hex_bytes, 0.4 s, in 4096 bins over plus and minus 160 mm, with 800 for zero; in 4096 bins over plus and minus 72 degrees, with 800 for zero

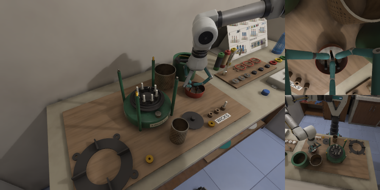R 226 480 545, 5 99 12, 65 -12 75, 16, tips 0 -14 167, 13 8 168, -12 7 167. Camera 1322, -3 69 72, 100 5 0

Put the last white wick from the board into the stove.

7BA86F4308367F979FE80800800800800800800800800800
